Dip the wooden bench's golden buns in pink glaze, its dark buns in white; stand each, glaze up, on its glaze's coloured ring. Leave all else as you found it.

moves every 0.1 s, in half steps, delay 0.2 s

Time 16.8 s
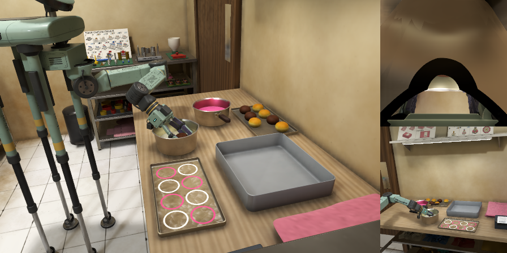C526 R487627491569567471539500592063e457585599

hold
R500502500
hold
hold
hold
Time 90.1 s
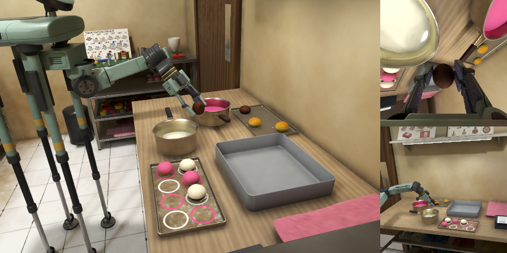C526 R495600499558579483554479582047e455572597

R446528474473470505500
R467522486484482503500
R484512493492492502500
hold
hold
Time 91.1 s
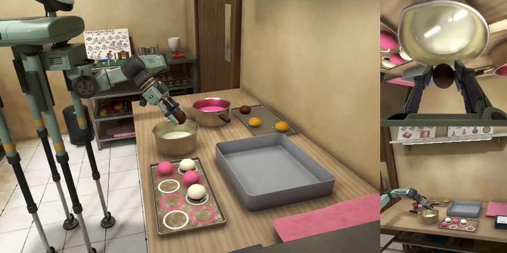C526 R483608493561577480531500595047e458578593

R517558495495500485500e500526510
R515554493495500487500e500520508
R511552496496500489500
R506540497
R502524500500500498516
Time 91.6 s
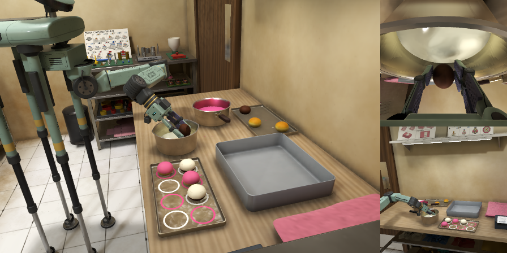C526 R487624492570567477531500595047e458586595

R500512500
hold
hold
hold
hold
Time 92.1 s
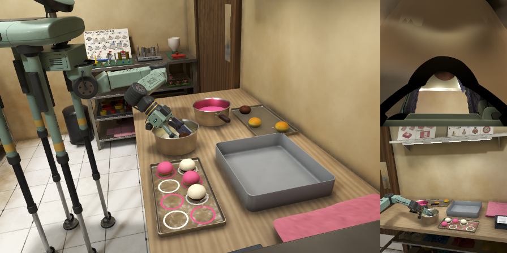C526 R487626492571567477531500595063e458588595

hold
R492502502
R485502505500500500483
R489502504
hold
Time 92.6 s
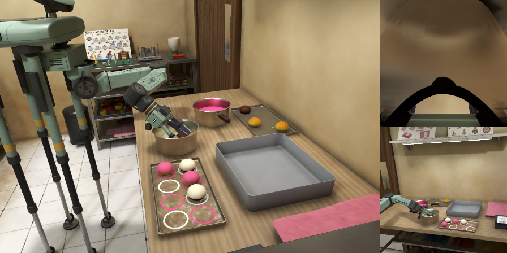C526 R485627492570567477531500595061e458588595

hold
hold
hold
hold
hold
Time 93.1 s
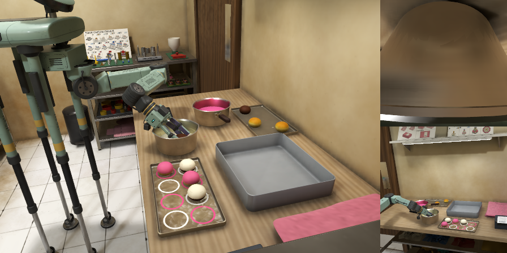C526 R485627492571567477531500595048e458588595

hold
hold
R498500500
hold
R500500500
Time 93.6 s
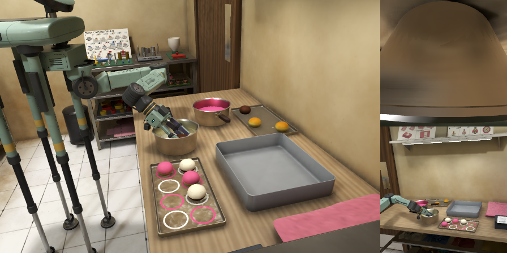C526 R485627492571567477531500595047e458588595

hold
hold
hold
R500492500
R500480500
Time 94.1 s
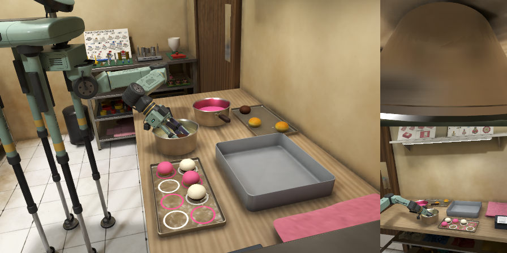C526 R485627492571567477531500595047e458588595

R500462500e500478498
R500446500e498466502
R500436500
R500434500
R500442500502502500500
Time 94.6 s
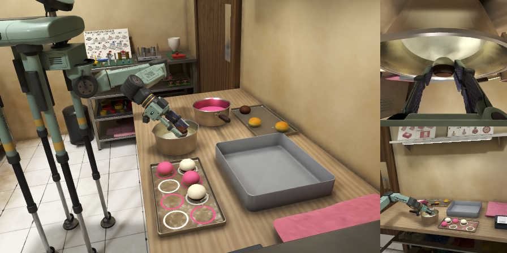C526 R485615492570567477531500595047e458582595

R500456500504506497500
R500474498511514496500e495474507
R500488498520526496500e492474512
R500496500531542492500e488476521
R500500500540554488500
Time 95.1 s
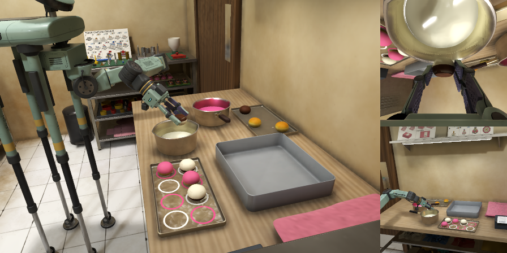C526 R485605492569568475541491591047e456575596

R500502500550566484500
R500500500555574479500e479466528
R500500500556576475500
R498500500554574473500
R500500498551572470500e479466520
